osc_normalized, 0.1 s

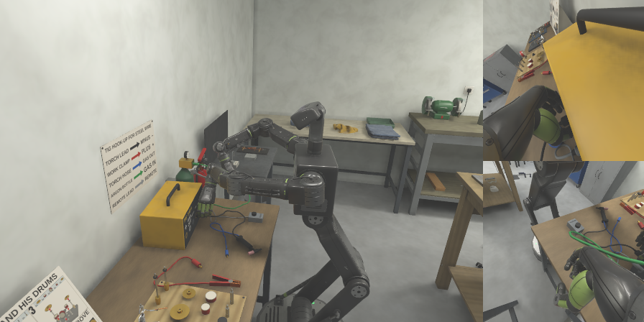R 416 -322 115, -19 -37 -91, -47 85 -25, 15, tips 17 26 107, 17 69 108, 6 43 74, -10 40 66, -21 39 60. L 547 -14 79, 17 0 -99, 1 -100 0, 36, tips 15 -21 124, 21 -72 125, 4 -72 125, -13 -72 122, -28 -73 109. Base. Camera 177 1378 947, 11 -92 -38, -99 -13 1

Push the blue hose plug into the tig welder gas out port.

[0.000, 0.000, 0.000, 0.000, 0.000, 0.000, 0.68, 0.000, 0.000, 0.000, 0.000, 0.000, 0.000, 0.000, 0.000, 0.000, 0.000, 0.000, 0.000, 0.000, 0.000, 0.000, -0.066, 0.002, 0.057, 0.000, 0.000, 0.000, 0.29, 0.004, -0.007, -0.002, 0.000, 0.000, 0.000, 0.000, 0.000, 0.000, 0.000, 0.000, 0.000, 0.000, 0.000, 0.000, 0.000, 0.000, 0.000]
